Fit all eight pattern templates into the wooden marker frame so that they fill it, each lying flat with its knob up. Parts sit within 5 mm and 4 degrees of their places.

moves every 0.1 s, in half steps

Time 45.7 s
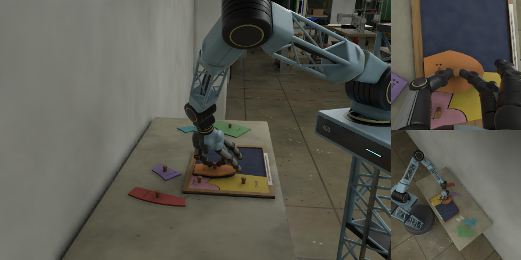C519 R517651605520589540597488478011t500482676i530595676m500517678r470596676e528511497

R498504496510498497500
R497502494510498497500
R498500498506500497500
R500504500504500498500
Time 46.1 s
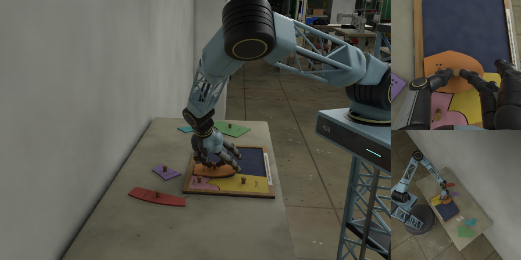C519 R517651605522586545597487478011t500482676i530595676m500517678r470596676e528517490

R498508500
R500508500
R500506500
R498504498
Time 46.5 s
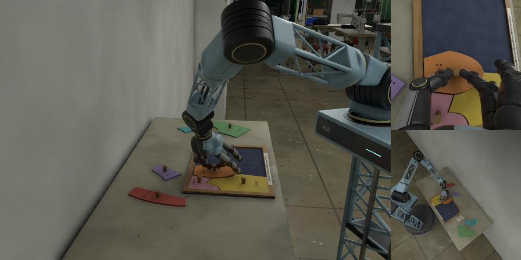C519 R516653605522586546597487478011t500482676i530595676m500517678r470596676e528519489

R495502495
R495500495498500500500
R496502497496500502500
R498504500495500505500
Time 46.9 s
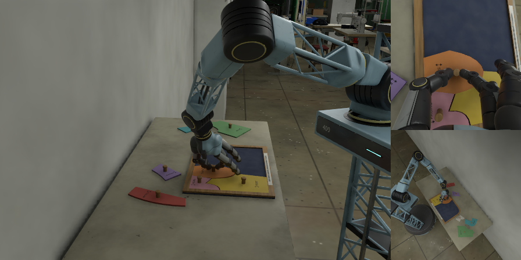C519 R516653604521587545597488478011t500483675i530595676m500517678r470596676e528518490

R500506500495500507500
R500506500495500507500
R500506500495500507500
hold
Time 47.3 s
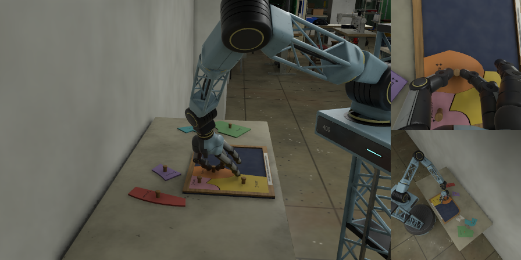C519 R516654604517589542597491478011t500483675i530595676m500517678r470596676e527513496

hold
hold
R500506500t500506498m500488496
R500504500t500501500m500499500
Rt500499500m500501500
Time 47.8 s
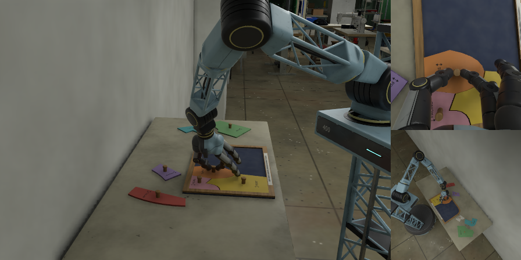C519 R516654604517589541597491478013t500482676i530595676m500519679r470596676e527512497

hold
R502502500t500499500
R502498500t500498500m500500499
R500494500t500494500i500502499m500504500r500502499
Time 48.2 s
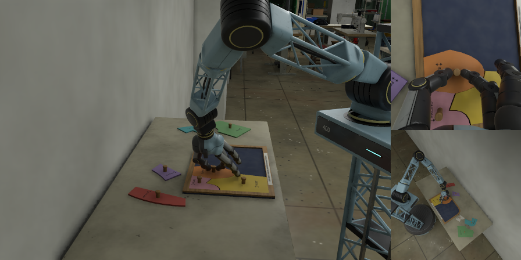C519 R516654604517589541597491478016t500480676i530595676m500520678r470596676e527512497

R500486500t500490500i500515492m500507500r500515492
R500474500t500492500i500517491m500506500r500517490
R501462504t500496500i500516490m500502500r500516490
R498456514500498500500i500515489r500513490
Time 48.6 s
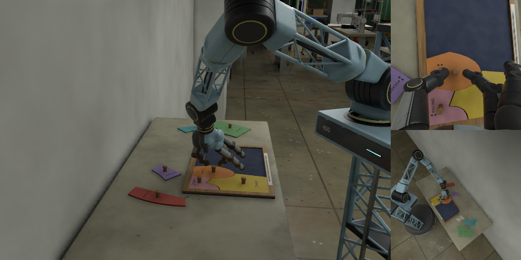C519 R516649604517589541597491478030t500473676i530611667m500526678r470612667e529508496

R496458529500496500500i500513490r500512490
R494468551500496500500r500509493
R493478569500494500500
R491488590500492500500r500502498
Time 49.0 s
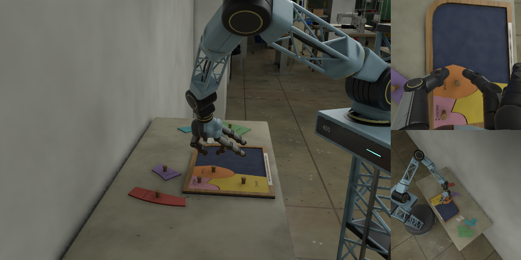C519 R514642616515589542598491482029t500473676i530624658m500525678r470625657e529504503

R491496602500490500500i500501499
R492500608500490500500r500501499
R490500608500490500500r500503497
R490500608500490500500r500503497
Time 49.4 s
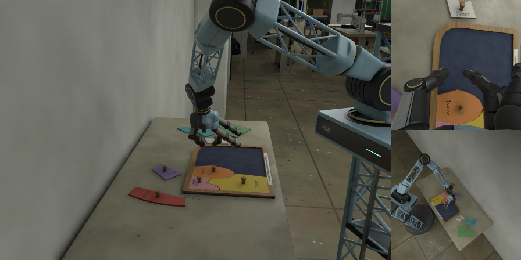C519 R512641639513589543599490490029t500473676i530624657m500525678r470621660e524503523

R490500608500490502500r500504496
R490500608500490502500
R490498608500490502500
R489500606500490500500e501502601
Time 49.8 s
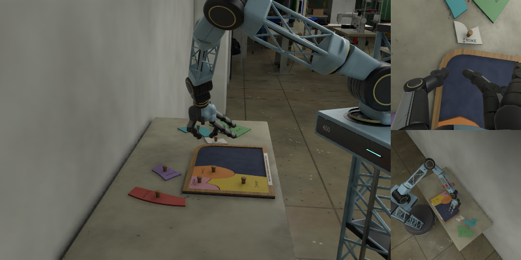C519 R510641662511589543599490497029t500473676i530624657m500525678r470621660e521504544

R489500606502490502500
R492500608502490502500
R492500608500490502500
R490500608500488502500
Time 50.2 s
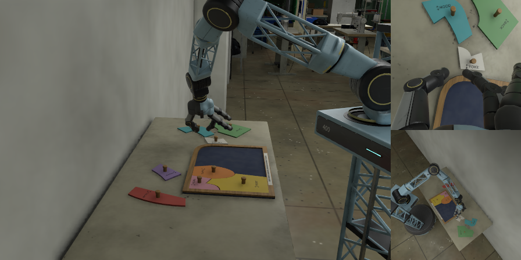C519 R508641685508589544599489504029t500473676i530624657m500525678r470621660e522507564

R490500608500488502500
R490500608500490502500
R490500608502490502500
R490500608502490502500
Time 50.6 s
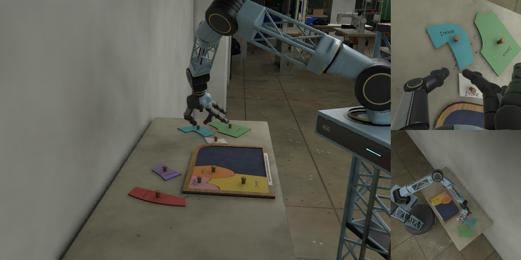C519 R505642707505589545599489511029t500473676i530624657m500525678r470621660e525512583

R489500604500490502500
R492504594500490502500
R494510579502492502500
R493512555502494502500
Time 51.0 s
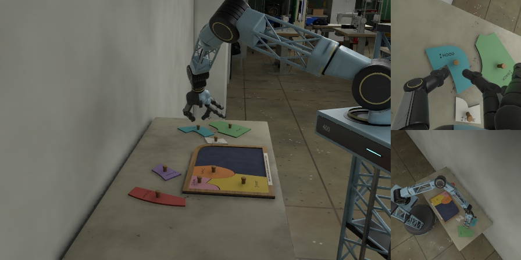C519 R504643726502589545598489517029t500473676i530624657m500525678r470621660e529520599

R495512537
R498510518500498502500
R501510506
R498506498
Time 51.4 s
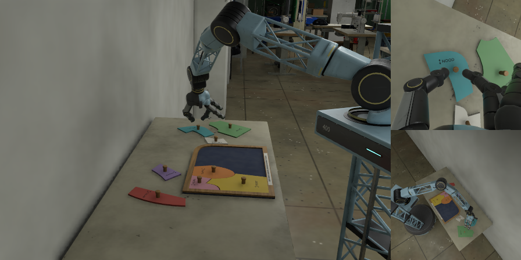C519 R503645730501589545598489518029t500473676i530624657m500525678r470621660e530523604

R498504498
hold
hold
hold
R504510501
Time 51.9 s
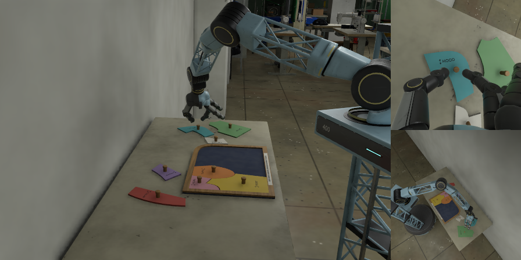C519 R503645730501589545598489518029t500473676i530624657m500525678r470621660e530524604

R506520503
R507528505
R503528506
R503526506
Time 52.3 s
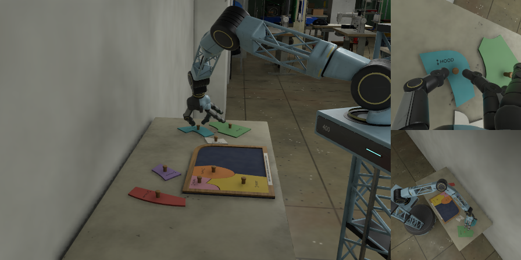C519 R504651731501589545598489518029t500473676i530624657m500525678r470621660e530527606

R503524506
R502518504
R500510502
hold
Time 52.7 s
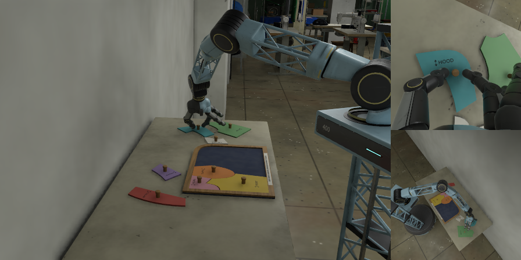C519 R504655732501589545598489518029t500473676i530624657m500525678r470621660e530530608

R500500500
Rt500502500m500498500r500504497
Rt500505500m500494500
hold
Rt500505500m500494500
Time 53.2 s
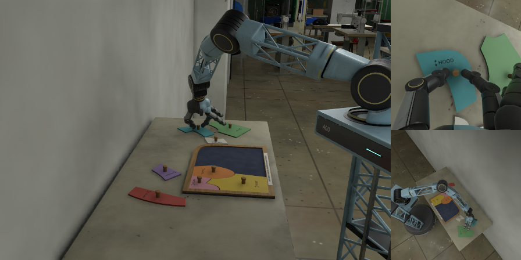C519 R504655732501589545598489518021t500476676i530624657m500521678r470624658e530530608

Rt500505500m500494500
Rt500505500m500494500
Rt500505500m500494500
Rt500504498i500498501m500492496r500498501
Rt500509496i500493506m500484493r500494505
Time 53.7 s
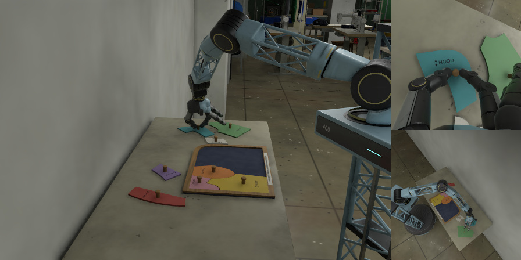C519 R504655732501589545598489518013t500480676i530624657m500516679r470624658e530530608

Rt500514494i500493506m500478489r500493506
Ri500492506r500492506
Rt500514494i500492506m500478490r500492506
Ri500492506r500492506
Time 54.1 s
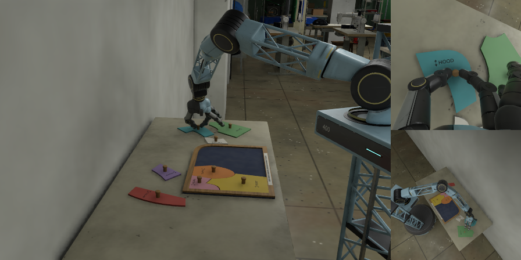C519 R504655732501589545598489518011t500480675i530615665m500515678r470615665e530530608

Ri500492505r500492505
Ri500492505r500492505
Ri500492505r500492505
R500486500i500492505r500492505
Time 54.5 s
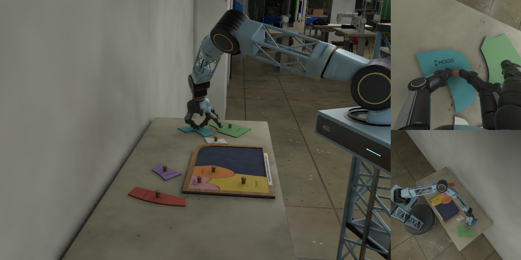C519 R504655732501589545598489518011t500480675i530606670m500515678r470606670e530530608

R502472498i500492504r500492504
R502454488500496500500
R505446475500490500500
R509450459500482500500i500497501r500497501
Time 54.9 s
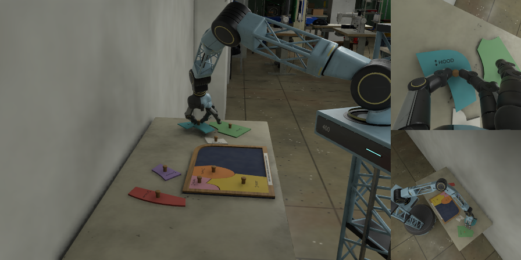C519 R505647730499589546597489522011t500480675i530597675m500515678r470597675e532522605

R513464444500476500500
R515480431500472500500
R518490421498466500500
R519496415498464500500
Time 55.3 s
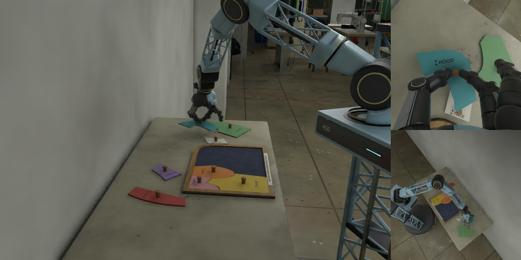C519 R508642718492589545592489538011t500480675i530595676m500515678r470595676e541502605

R519496415498464500500
R517498415498464500500
R517496415498464500500
R520496417498464502500
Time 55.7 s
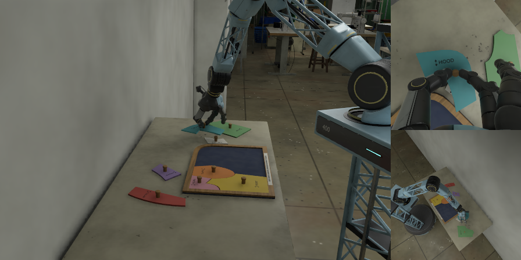C519 R512642698480589541577488563011t500480675i530595676m500515678r470595676e558487611

R520496417496462502500
R520498419496462501500
R520498419496464501500
R517506415496464501500
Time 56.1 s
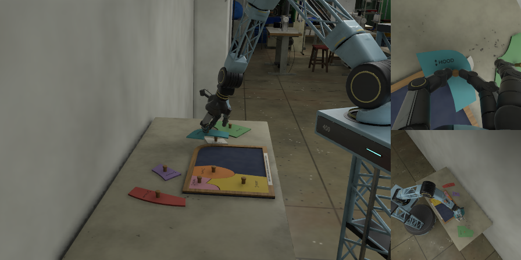C519 R516642681470589534558489581011t500481675i530595676m500515678r470595676e576479619

R520512419498464502500
R517522429498468502500
R515528442496474502500
R511528456496480501500
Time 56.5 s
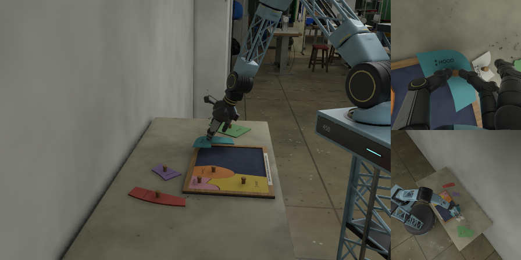C519 R519646665463589526538489592011t500481675i530595676m500515678r470595676e588479627

R508522471498486500500
R504516483
R503512494498498500500
R502508502
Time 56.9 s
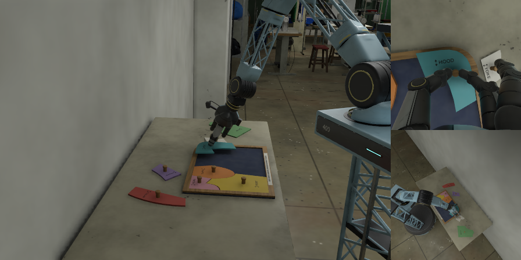C519 R521650661461589523532490594011t500481675i530595676m500515678r470595676e590481630

hold
R500500500
hold
hold
hold
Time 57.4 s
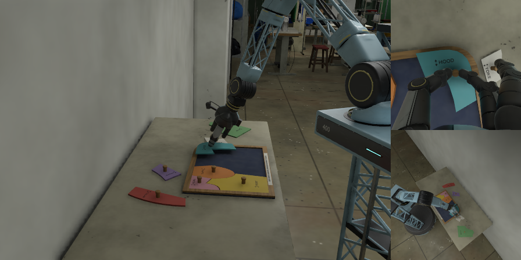C519 R521650661461589522532490594011t500481675i530595676m500515678r470595676e590482631

R507502505495500495500
R513506508493500491500
R509508507493500493500
R504510501
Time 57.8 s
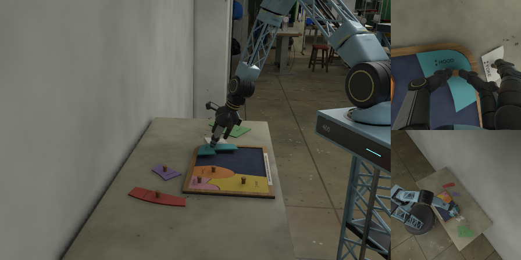C519 R522652662465592519531493595011t500481675i530595676m500515678r470595676e589482630

R500512500
R500512500
R500508500
R500506500
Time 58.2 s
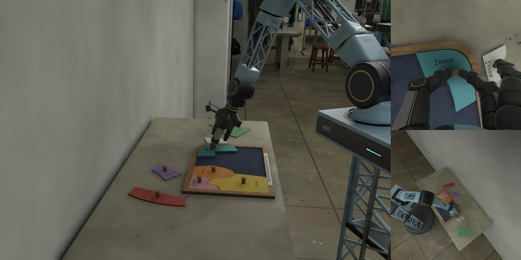C519 R522654663465592519531493595011t500481675i530595676m500515678r470595676e588484631

R498502500
R497500504
R497500504
R499500504
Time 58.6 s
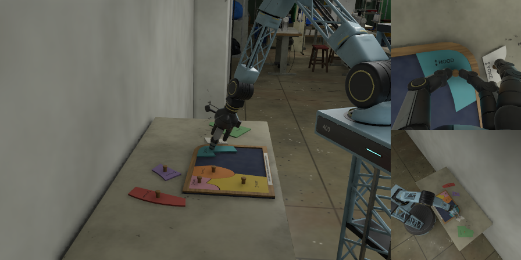C519 R522654663465592519531493595011t500481675i530595676m500515678r470595676e587485632

R498500502502500502500
R498502502
R500504500502500502500
R500504500502500502500
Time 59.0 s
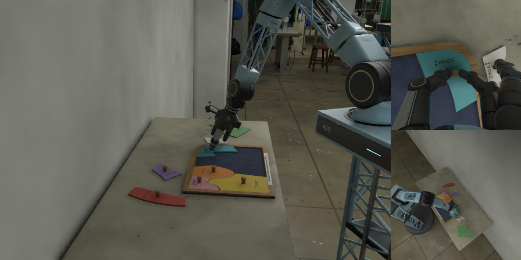C519 R522655663464591520531492595011t500480675i530595676m500515678r470595676e588485632

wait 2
Rt500511496m500484494
R500500500t500504499m500494498
Rt500499500m500501500
hold
R498498500t500499500
R498496500t500499500m500501500
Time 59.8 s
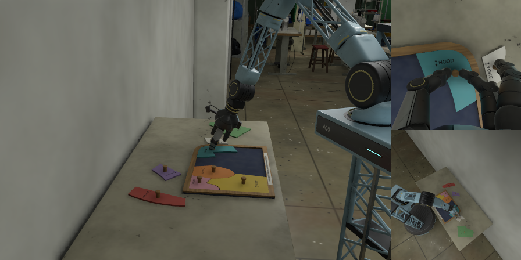C519 R522655663464591520531491595015t500478676i530595676m500517678r470595676e588485633

R500492500t500497500m500503500
R500486500t500493500i500510495m500509500r500510495
R500474500t500493500i500517491m500508500r500517491
R500462502t500496500i500517490m500505500r500517490
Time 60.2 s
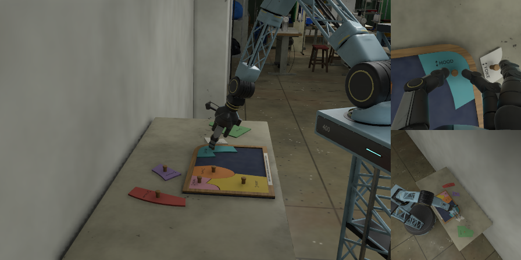C519 R522651663464591520531491595029t500472676i530607670m500525678r470607670e589483631

R506456517500494500500t500499500i500516489r500516489
R511456539502486500500i500513490r500513490
R516466562502480500500i500510493r500510492
R518476578500474502500i500506495r500506495
